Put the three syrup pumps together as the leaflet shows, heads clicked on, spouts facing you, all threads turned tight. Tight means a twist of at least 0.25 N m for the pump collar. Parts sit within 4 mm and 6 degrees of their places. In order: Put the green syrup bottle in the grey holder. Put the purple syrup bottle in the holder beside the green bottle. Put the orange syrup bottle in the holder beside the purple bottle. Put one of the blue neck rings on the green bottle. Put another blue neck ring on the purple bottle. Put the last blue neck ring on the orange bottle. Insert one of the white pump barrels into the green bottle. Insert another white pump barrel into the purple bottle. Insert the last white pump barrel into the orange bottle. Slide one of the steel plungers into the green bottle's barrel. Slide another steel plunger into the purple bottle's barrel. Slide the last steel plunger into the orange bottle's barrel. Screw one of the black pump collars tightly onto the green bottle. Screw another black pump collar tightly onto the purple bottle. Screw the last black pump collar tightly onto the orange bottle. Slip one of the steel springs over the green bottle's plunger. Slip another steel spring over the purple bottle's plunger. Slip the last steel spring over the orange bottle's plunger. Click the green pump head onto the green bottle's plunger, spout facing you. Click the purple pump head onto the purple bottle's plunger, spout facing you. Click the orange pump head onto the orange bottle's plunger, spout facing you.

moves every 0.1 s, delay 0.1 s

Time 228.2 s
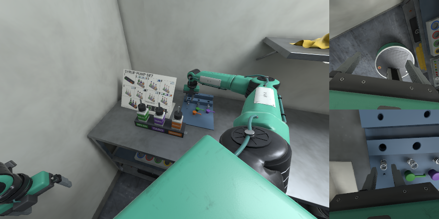C545 R548642422500600500599500486035e605567350 L393629266500600500577500563110e354593183 E460544

hold
hold
hold
R499498499
hold
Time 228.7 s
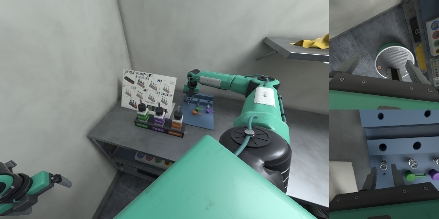C545 R547642422500600500599500486035e605567350 L393629267500600500577500564110e354593183 E460544

R499498499
hold
hold
R500506498
R500514498
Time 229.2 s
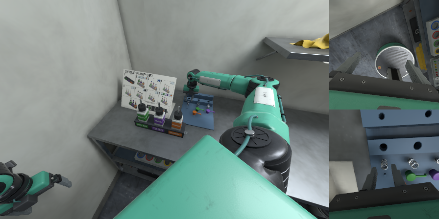C545 R547642422500600500599500486035e605567350 L393629267500600500577500564110e354593183 E460544

R500519499
R500519499
R500514499
R500507499500500500500
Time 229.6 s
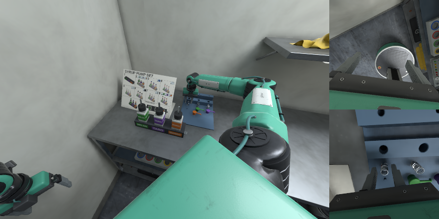C545 R547650422500600500599500486035e604569351 L393629267500600500577500564110e354593183 E460544

R500501499
hold
R500498498500500500481
hold
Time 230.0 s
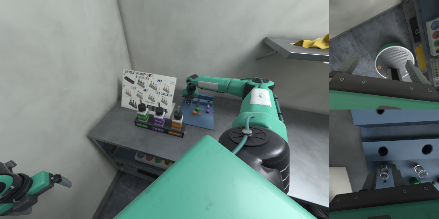C545 R547652422500600500599500486035e603570351 L393629267500600500577500563110e354593183 E460544

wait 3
R500499499
hold
hold
R500491498
